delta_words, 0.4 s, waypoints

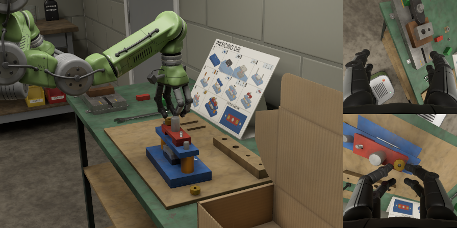R -10 457 1277, 0 100 0, -72 0 70, 24, tips 20 -22 148, 18 18 147, -18 17 147, -18 -17 147. L -479 451 1803, 32 87 37, 94 -34 -1, 126, tips 18 74 147, 18 -74 147, -18 -74 147, -18 74 147. Base. Camera 616, -1 34 94, 100 4 0

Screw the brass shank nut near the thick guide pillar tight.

R left 13 up 1 away 4 ccw 45 open 13t499496499i500508499m500509500r500491500 L up 1 near 1 B500500500
